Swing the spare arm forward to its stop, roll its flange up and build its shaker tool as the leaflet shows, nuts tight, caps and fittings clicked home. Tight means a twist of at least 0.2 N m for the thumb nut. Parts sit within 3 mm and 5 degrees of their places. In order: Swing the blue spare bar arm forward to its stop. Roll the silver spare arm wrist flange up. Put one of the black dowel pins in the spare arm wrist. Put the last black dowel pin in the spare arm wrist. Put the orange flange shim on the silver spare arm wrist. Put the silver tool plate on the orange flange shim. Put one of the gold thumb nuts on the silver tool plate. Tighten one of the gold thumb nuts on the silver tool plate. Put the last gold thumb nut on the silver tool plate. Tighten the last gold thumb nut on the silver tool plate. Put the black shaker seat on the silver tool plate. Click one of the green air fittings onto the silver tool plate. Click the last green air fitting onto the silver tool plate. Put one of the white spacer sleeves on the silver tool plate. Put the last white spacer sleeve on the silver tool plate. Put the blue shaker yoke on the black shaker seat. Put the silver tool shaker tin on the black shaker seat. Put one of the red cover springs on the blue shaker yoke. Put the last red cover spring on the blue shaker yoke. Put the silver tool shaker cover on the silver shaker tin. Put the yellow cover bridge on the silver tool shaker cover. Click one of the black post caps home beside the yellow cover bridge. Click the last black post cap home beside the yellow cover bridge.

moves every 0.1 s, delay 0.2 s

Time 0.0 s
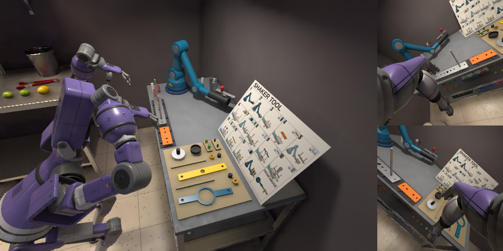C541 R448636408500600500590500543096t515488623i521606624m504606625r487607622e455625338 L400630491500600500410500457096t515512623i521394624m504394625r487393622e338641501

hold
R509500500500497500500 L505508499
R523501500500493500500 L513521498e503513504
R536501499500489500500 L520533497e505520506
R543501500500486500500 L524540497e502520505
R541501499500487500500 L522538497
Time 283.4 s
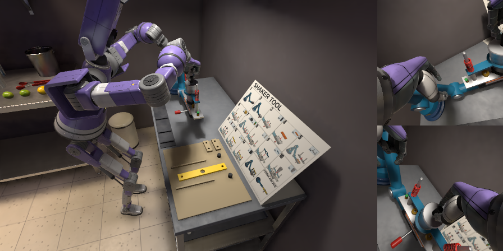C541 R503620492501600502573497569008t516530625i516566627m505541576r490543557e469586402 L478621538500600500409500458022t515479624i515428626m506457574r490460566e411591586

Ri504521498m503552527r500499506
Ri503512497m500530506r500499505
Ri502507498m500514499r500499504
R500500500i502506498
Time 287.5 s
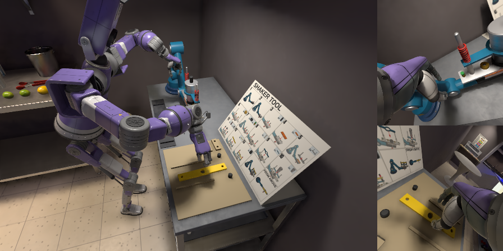C541 R516676392500600500531501405052t515514624i523581625m506580625r490540566e455608367 L478636538500600500409500459022t515479624i515428626m506457574r490460566e409595587

hold
hold
R500500500
R500502500
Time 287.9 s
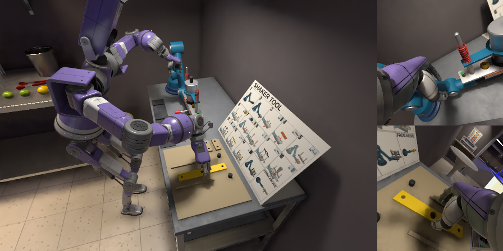C541 R516683391500600500528500404052t515514624i523581625m506580625r490540566e455611368 L478636538500600500409500459022t515479624i515428626m506457574r490460566e409595587

R500510500
R500517500
R500520500
R500518500
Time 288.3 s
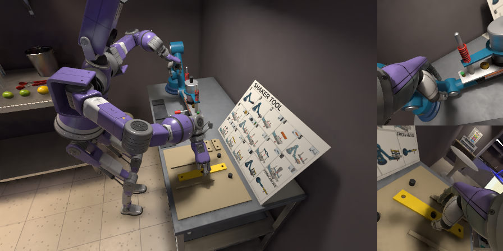C541 R516686391500600500528500404052t515514624i523581625m506580625r490540566e455613369 L478636538500600500409500459022t515479624i515428626m506457574r490460566e409595587

R500511500
hold
hold
hold
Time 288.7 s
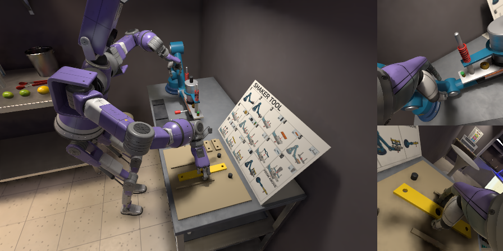C541 R516692391500600500528500404052t515514624i523580625m506580625r490540566e456615370 L478636538500600500409500459022t515479624i515428626m506457574r490460566e409595587

Rt500505500i500495500m500495500
hold
hold
Rt500504500i500495500m500495500
Rt500504500i500495500m500495500
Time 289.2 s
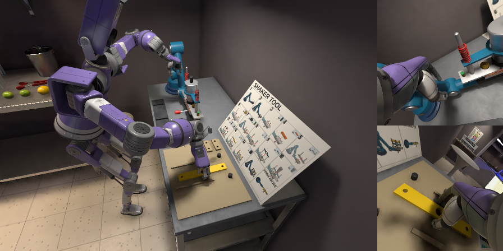C541 R516692391500600500528500404045t515516624i523577625m506576625r490540566e456615370 L478636538500600500409500459022t515479624i515428626m506457574r490460566e409595587

Rt500504500i500495500
R500502500500500500500t500504500i500495500m500495500
Rt500505500i500495500m500495500
Ri500495500m500495500
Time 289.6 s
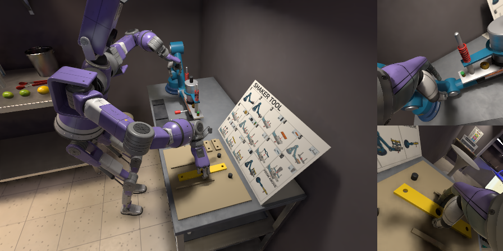C541 R516692391500600500528500404038t515518624i523572625m506571625r490540566e456615370 L478636538500600500409500459022t515479624i515428626m506457574r490460566e409595587

Rt500505500i500494500m500495500
Rt500501500i500494500m500501500
Rt500503500i500499500m500499500
R499501500t501517496i499493497m500493497r500500498
Rt503532490i498486495m499485494r500500497
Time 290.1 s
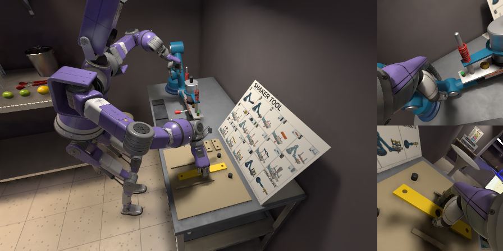C541 R516692391500600500528500404034t515518625i524567626m506568626r490540566e456615370 L478636538500600500409500459022t515479624i515428626m506457574r490460566e409595587

Rt504541484i498481493m499481491
R500499500r500500497
Rt504539485i498480493m499481492r500500497
R501498500i497480493
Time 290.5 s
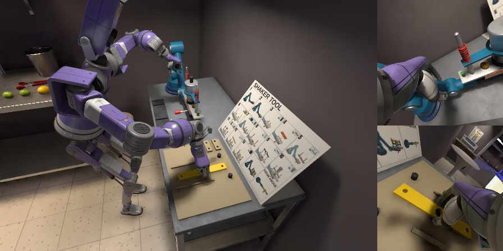C541 R516692391500600500528500404030t515522624i524567625m506567625r490541563e455615370 L478636538500600500409500459022t515479624i515428626m506457574r490460566e409595587

Rr500500497
R500498500
R500498500
R500497500r500501497
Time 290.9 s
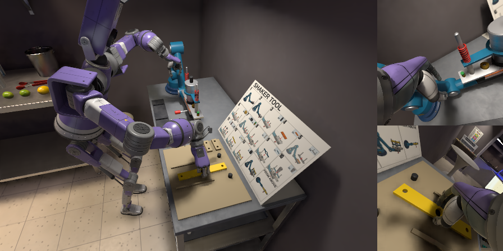C541 R516691391500600500528500404030t515522624i524567625m505566625r490541560e455615370 L478636538500600500409500459022t515479624i515428626m506457574r490460566e409595587

R500497500
R500496500
R500495500r500501499
hold
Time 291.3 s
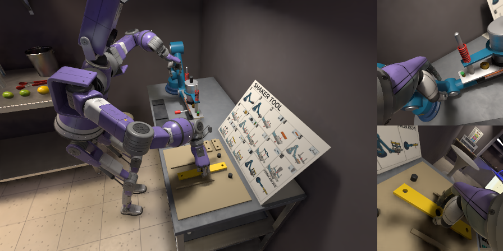C541 R516690391500600500528500404030t515522624i524567625m505566625r490542557e455614369 L478636538500600500409500459022t515479624i515428626m506457574r490460566e409595587

hold
hold
R499483503500499500500e500488497
R499465508500496500500e500480494
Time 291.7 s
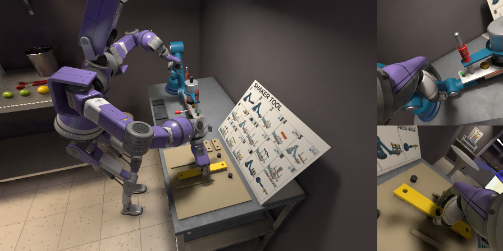C541 R516689391500600500528500404030t515522624i524567625m505566625r490542556e455614369 L478636538500600500409500459022t515479624i515428626m506457574r490460566e409595587

R499455517500490500500e500477494
R498454526500485500500e501478497
R498453530500484500500e502477500
R498453531500483500500e502478501
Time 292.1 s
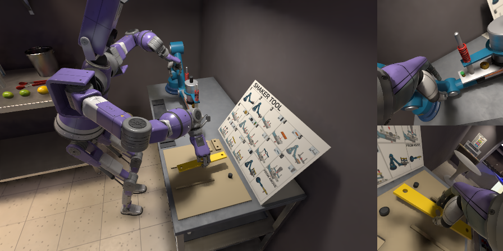C541 R515672398501600500541500409030t515522624i524567625m505566625r490542556e455605367 L478636538500600500409500459022t515479624i515428626m506457574r490460566e409595587

R497454530500483501500e502478502
R498453530500483501500e504478506
R498452531500483500500e503476506
R498453532500483500500
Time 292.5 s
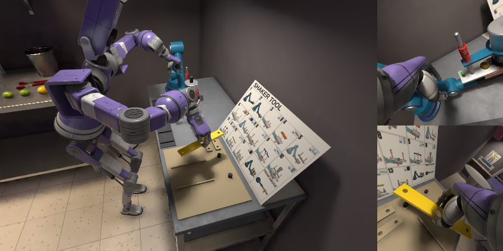C541 R514652411500600500562499422030t515522624i524567625m505566625r490542556e456595368 L478636538500600500409500459022t515479624i515428626m506457574r490460566e409595587

R498453531500483500500
R498455531500483501500
R499456534501483501500
R500458537501483500500e506477517
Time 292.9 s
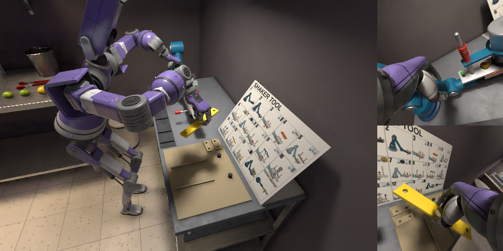C541 R513632424501600500580499440030t515522624i524567625m505566625r490542556e458586372 L478636538500600500409500459022t515479624i515428626m506457574r490460566e409594587

R502462541500482500500e506478521
R503466545500482500500e508480527
R503471547500482500500 L500501500
R501472549500481499500
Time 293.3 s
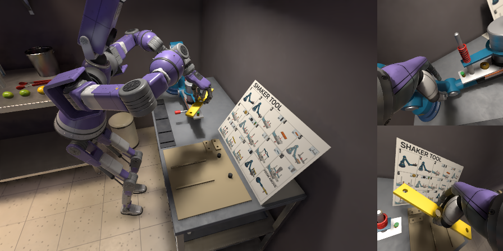C541 R514616441500600500593500463030t515522624i524567625m505566625r490542556e461577382 L478636538500600500409500459022t515479624i515428626m506457574r490460566e409595587

R495480551501481500500
R489488552501482500500
R486494553500481499500e505493529
R484496554500481499500
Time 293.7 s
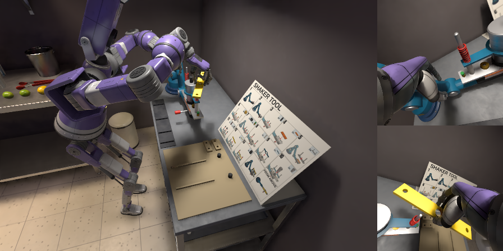C541 R513607463500600500599500490030t515522624i524567625m505566625r490542556e465573395 L478636538500600500409500459022t515479624i515428626m506457574r490460566e409595587

R483496554500481500500
R484498550501482500500
R488506538501486500500
R492511525501491500500t503539485r500501499
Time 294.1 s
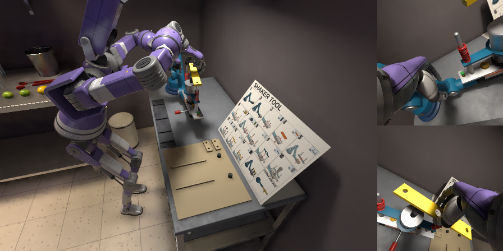C541 R506605486501600500598499518030t515522624i524567625m505566625r490542556e467572408 L478636538500600500409500459022t515479624i515428626m506457574r490460566e409595587

R496509512
R499504504500498500500
hold
hold
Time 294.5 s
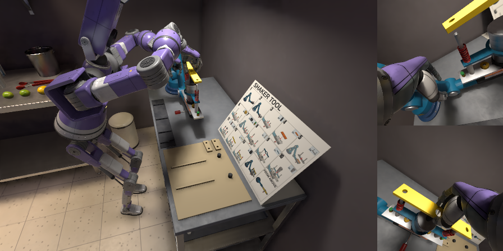C541 R504609493501600500596499526030t514522624i524566625m505567625r490543555e468574412 L478636538500600500409500459022t515479624i515428626m506457574r490460566e409595587

R500502500500502500500
R500505501
R500507501
R500508500e500499500
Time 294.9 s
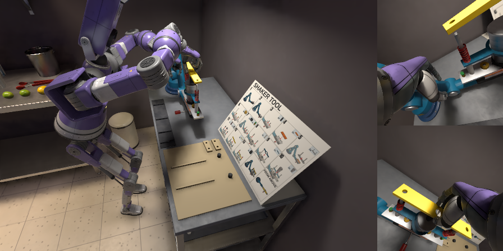C541 R504610493500600500597500525030t514522624i524566625m505567625r490543555e468575413 L478636538500600500409500459022t515479624i515428626m506457574r490460566e409595587

R500509499e500500498
R500509499500501500500
R500506500
hold
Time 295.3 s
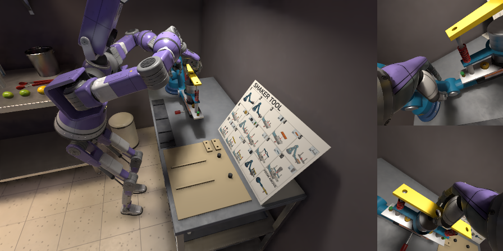C541 R504614493500600500597500524030t514522624i524566625m505567625r490543555e468576412 L478636538500600500409500459022t515479624i515428626m506457574r490460566e409595587

hold
hold
R500504500
R500507500
R501509500
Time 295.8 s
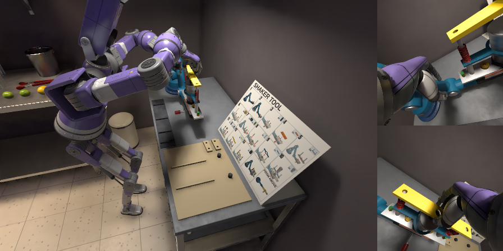C541 R504614493500600500597500524030t514522624i524566625m505567625r490543555e468576412 L478636538500600500409500459022t515479624i515428626m506457574r490460566e409595587

R500509500
R500510500
R500509500
R500508500
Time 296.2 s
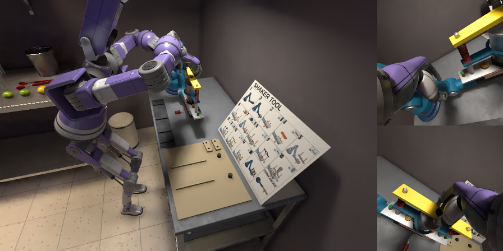C541 R504618493500600500597500524030t514522624i524566625m505567625r490543555e469578412 L478636538500600500409500459022t515479624i515428626m506457574r490460566e409595587

R500508500
R500506500
hold
hold
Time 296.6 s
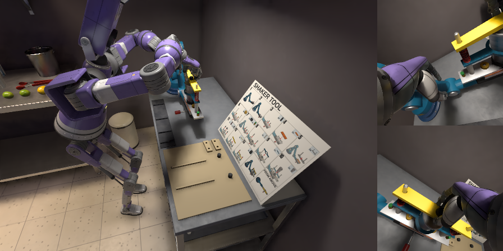C541 R504622493500600500597500524030t514522624i524566625m505567625r490543555e469580412 L478636538500600500409500459022t515479624i515428626m506457574r490460566e409595587

Rt504530490i498484495m500485494
Rt501511498i499495499m500495498
Rt500499500i500501500m500501500
Rt500499500i500501500
Rt500499500i500502500m500502500
Rt500499500i500502500m500502500
Rt500496500i500506500m500506500r500499502
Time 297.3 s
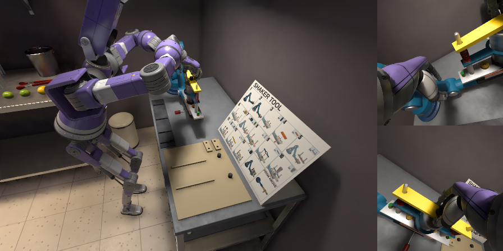C541 R504622493500600500597500524035t514519624i524569625m506569625r490543555e469580412 L478636538500600500409500459022t515479624i515428626m506457574r490460566e409595587

Rt501492500i500511500m500511500r500499505
Rt501494500r500499505
Rt501497500r500499505
Rr500499505
Rr500499505
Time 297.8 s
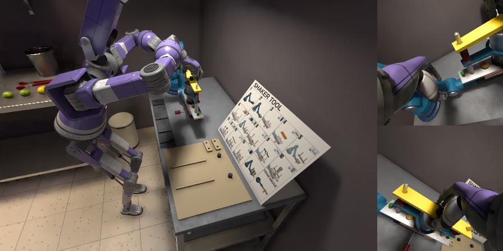C541 R504622493500600500597500524052t515513624i524579625m506579625r490542560e469580412 L478636538500600500409500459022t515479624i515428626m506457574r490460566e409595587

Rr500499504
hold
hold
Rm501500500
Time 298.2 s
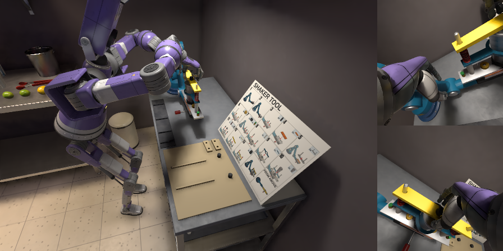C541 R504622493500600500597500524052t515513624i524580625m506580625r490540566e469580412 L478636538500600500409500459022t515479624i515428626m506457574r490460566e409595587

Rt500501500
hold
R500498499
R502488498
R506478495
R515476489500499500500
R523482482
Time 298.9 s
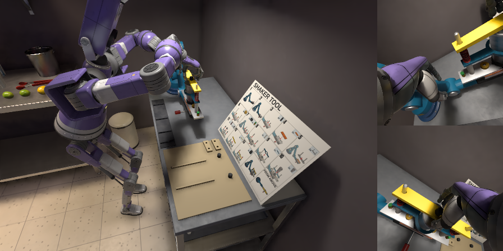C541 R504618493500600500597500524052t515513624i524580625m507580625r490540566e469578411 L478636538500600500409500459022t515479624i515428626m506457574r490460566e409595587

R524489482500499500500
R520494485500499500500e499499491
R511497492e499498495
Re499498497
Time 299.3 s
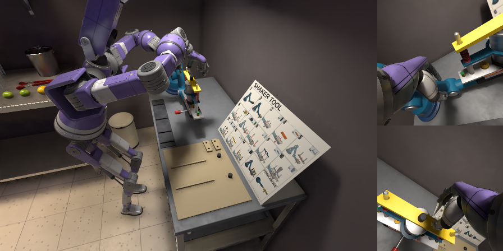C541 R513612486500600500597500526052t515513624i524580625m507580625r490540566e468577407 L478636538500600500409500459022t515479624i515428626m506457574r490460566e409595587

R500500500
hold
hold
hold
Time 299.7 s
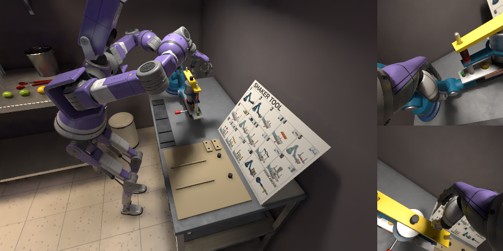C541 R515611485500600500597500526052t515513624i524580625m507580625r490540566e468577407 L478636538500600500409500459022t515479624i515428626m506457574r490460566e409594587

Rt500499500i500502500m500499500
Rt500494501i498508501m499489495
Rt500485501i495517501m498471479
Rt500478499i493520499m499466460
Rt500481497i494517497m501476457
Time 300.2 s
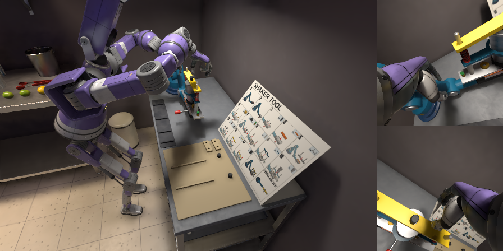C541 R515611485500600500597500526056t515507625i522589627m505567619r490540566e468577407 L478636538500600500409500459022t515479624i515428626m506457574r490460566e409594587

Ri496509497m501490474
Rt500495499m501498490
Rm500500495
hold
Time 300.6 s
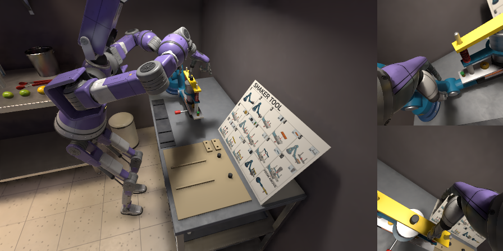C541 R515611485500600500597500526070t515489623i516605624m506543579r490540566e468577407 L478636538500600500409500459022t515479624i515428626m506457574r490460566e409594587

hold
hold
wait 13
R511505489500499500500i500496501 L500500500500506500500
R523511478500498500500t500506501i499487502 L500500500500513500500
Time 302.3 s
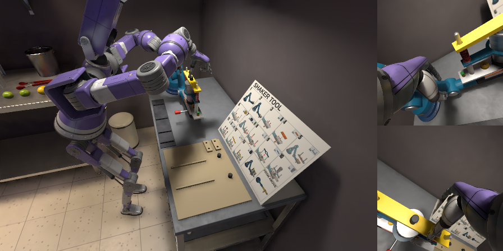C541 R515611485500600500597500526071t515488623i515605623m506544575r490540566e468577407 L478636538500600500409500459022t515479624i515428626m506457574r490460566e409594587

R531516468500497500500t500511501i499482502 L500500500500516500500
R532519465500497500500t500512501i500485501 L500500499500516500500
R527524462500497500500t500513500i500488500 L500500500500516500500
R519530460500496500500t500512500i500489500e496519469 L500500500500515500500
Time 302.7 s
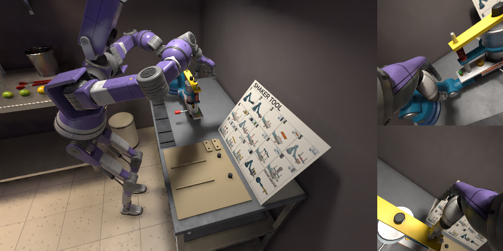C541 R524616475500600499596500529056t515496624i515591626m506544575r490540566e468583399 L478636538500600500403500476022t515479624i515428626m506457574r490460566e403596588

R511534460500496500500t500512500i500488500e493519466 L500499500499509499500
R506535462500496500500t500512500i500489500e491520467 L500499500
R505537461500496500500t500511500i500495500e490521469 L500499500500500500500
R505537463501497500500t500510500i500496500e488521470
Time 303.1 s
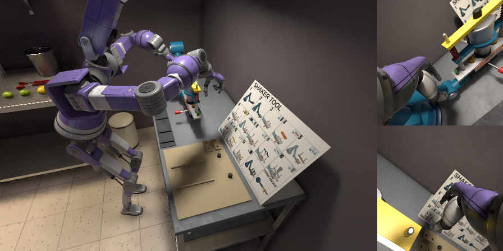C541 R532629458500600500594500534035t515510624i515577626m506544574r490540566e466591386 L478636538500600500400500492022t515479624i515428626m506457574r490460566e399597589

R505539463501497500500t500501500i500495499e488521474
R505540465500496500500t501512498i502482496m500500498r500500498e488521478
R507540465500496500500t500502500i500499500m501500500r500499500e489520482
R507542466500496500500t501511498i501493498m500500499r500500499e490520485
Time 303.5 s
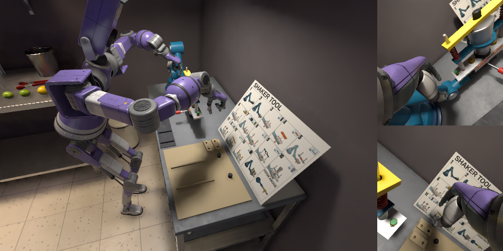C541 R533645442500600500592500539023t515519624i515570625m506543574r490540566e461600375 L478635538500600500400500492022t515479624i515428626m506457574r490460566e400597589

R508541466500496500500t500498501i499509502m500500501r500500501 L501500500
R507541466500496500500
R507541466500496500500
R507540470500497500500
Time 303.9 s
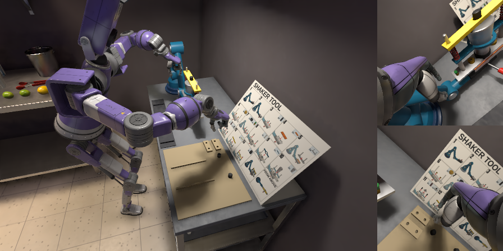C541 R537663427500600500589500545014t515526624i516566625m506543574r490540566e456608369 L478636538500600500400500492022t515479624i515428626m506457574r490460566e400597589

R505537479500498499500
R503531489
R501517496
R500506499500500500500
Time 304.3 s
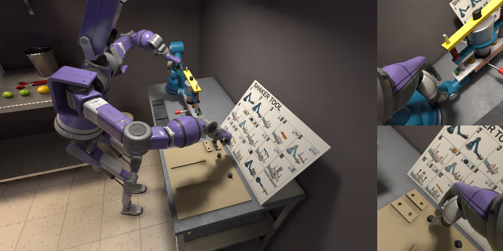C541 R539679416500600500587500549019t515523625i515571626m506543574r490540566e454616369 L478636538500600500400500492022t515479624i515428626m506457574r490460566e400597589

hold
hold
R500509500e502500502
R500518500
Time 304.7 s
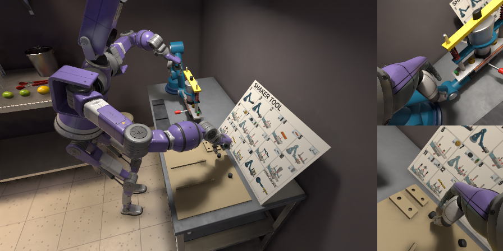C541 R539682416500600500587500549019t515523625i515571626m506543574r490540566e454617369 L478636538500600500400500492022t515479624i515428626m506457574r490460566e400597589

R500521501
R500519501
R500511500
hold
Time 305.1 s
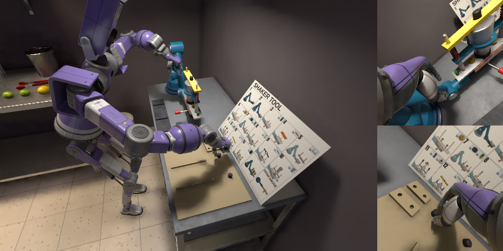C541 R539689416500600500587500549019t515523625i515571626m506543574r490540566e455620371 L478636538500600500400500492022t515479624i515428626m506457574r490460566e400597589

R500500500
hold
Rt500504500i500497500
Rt500506500i500495500
Rt500506500i500495500
Rt500505500i500494500
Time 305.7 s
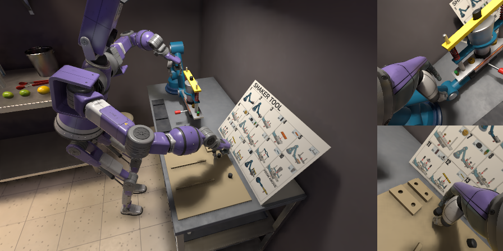C541 R539691416500600500587500549017t515525625i515570626m506543574r490540566e455620371 L478636538500600500400500492022t515479624i515428626m506457574r490460566e400597589

Rt500504500i500494500
Rt500504500i500494500
Rt499505500i500494500
Rt500505498i501494498
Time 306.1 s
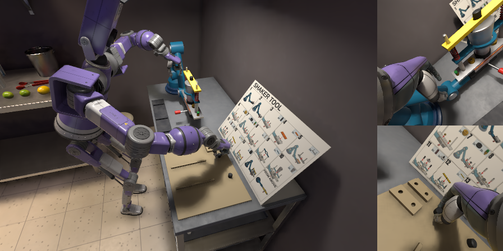C541 R539691416500600500587500549007t515531625i515563626m506543574r490540566e455620371 L478636538500600500400500492022t515479624i515428626m506457574r490460566e400597589

Rt501513495i502487495m500500498r500500498
Rt503521492i504479491m500500497r500500497
Rt503523491i504479491
Rm500500497r500500497
